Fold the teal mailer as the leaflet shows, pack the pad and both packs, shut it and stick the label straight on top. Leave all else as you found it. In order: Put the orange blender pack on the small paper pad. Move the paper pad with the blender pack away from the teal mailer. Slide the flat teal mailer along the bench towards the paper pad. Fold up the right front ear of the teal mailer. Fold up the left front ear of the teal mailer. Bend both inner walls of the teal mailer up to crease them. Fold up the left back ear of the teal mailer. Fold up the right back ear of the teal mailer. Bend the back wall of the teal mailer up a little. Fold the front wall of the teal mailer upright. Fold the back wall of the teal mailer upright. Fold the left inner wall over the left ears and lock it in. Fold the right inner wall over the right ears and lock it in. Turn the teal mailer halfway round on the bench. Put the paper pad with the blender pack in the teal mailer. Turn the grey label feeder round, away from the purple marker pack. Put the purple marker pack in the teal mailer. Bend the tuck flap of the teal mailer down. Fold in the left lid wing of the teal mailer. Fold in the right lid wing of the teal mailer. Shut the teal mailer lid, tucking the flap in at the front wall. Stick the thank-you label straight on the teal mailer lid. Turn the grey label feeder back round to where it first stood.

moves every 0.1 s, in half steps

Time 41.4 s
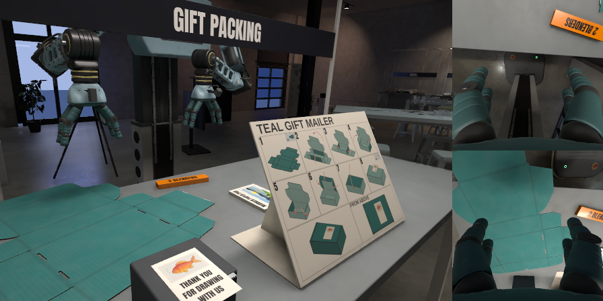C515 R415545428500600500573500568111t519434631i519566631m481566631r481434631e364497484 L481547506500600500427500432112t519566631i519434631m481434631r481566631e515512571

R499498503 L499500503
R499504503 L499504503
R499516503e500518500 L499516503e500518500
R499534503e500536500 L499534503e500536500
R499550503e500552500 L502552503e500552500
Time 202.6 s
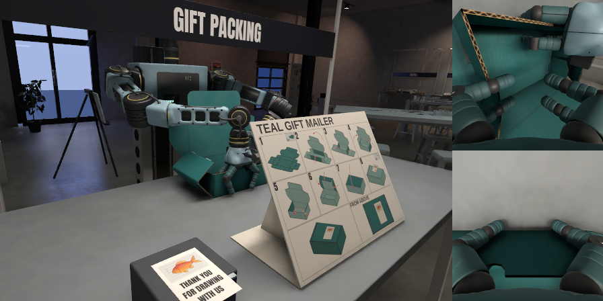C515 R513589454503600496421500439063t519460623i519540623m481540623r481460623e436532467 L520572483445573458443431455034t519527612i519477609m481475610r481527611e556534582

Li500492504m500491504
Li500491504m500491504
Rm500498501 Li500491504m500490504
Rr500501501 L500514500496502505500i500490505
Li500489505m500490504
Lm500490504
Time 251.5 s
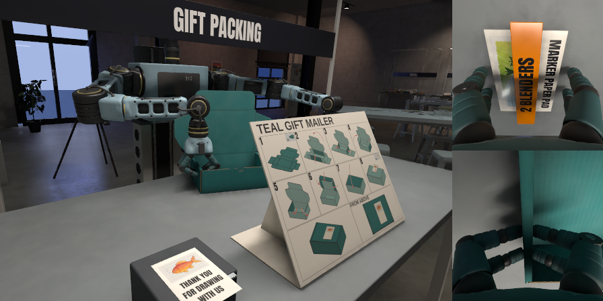C515 R481583457501600500596499527006t519489608i519511608m481512608r481489608e404529455 L612586548500600500423500436112t519566631i519434631m481434631r481566631e559519603

R473498571500568500500
R479498579501576502500m500499499r500501500 L498504501t500494500i500506500m500506500r500494500
R489500592503584501500i500499499 Lt500488500i500512500m500512500r500487500
R499500599503592501500e526518507 Li500512500m500512500r500488500
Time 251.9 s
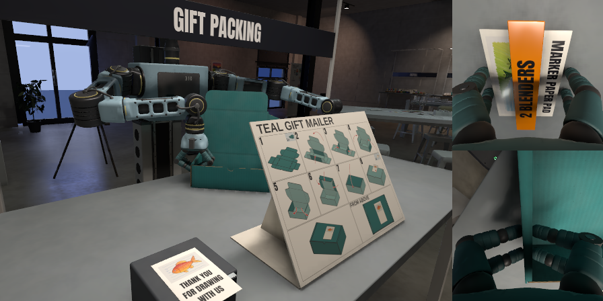C515 R478582470500600500599500485006t519489609i519512608m481512608r481489608e403532455 L612588548500600500423500436105t519560632i519439631m481439631r481561631e559520603

R515500608502598499500r500500499 Lt500492500i500511500m500497500r500489500
R529498608500604500500 Lt500494502i500511503m500511503r500490503
R548500607502606499500 Lt500486503i500525504m500526504r500478504
R564500602502608499500 Lt500480503i500537503m500539502r500469503
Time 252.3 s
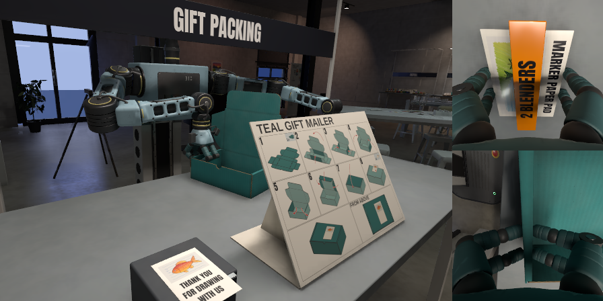C515 R481582486500600499578500438006t519489609i519512608m481512608r481488608e413536458 L612588548500600500423500436101t519557631i519440630m481440631r481557631e559520603

R578498590502608499500i500498499m500498499r500501500 Li500535503m500535502r500468502
R589498578502608499500t500502499e608518553 Lr500467502
R596498561502604499500e603510556 L497494499
R601498546501600497500 L497488499
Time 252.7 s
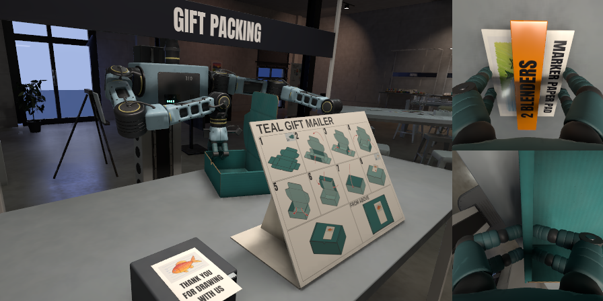C515 R497583503499600500519500402006t519489609i519512608m481512608r481489608e431540466 L612588548500600500423500436099t519557631i519442632m481442632r481557632e559520603

R598498528499594498500 L496476501
R592498515499586498500t500501499 L496464501
R584498503499578498500i500499499m500499499 L496448501
R576498495501570497500 L496436501e501476502
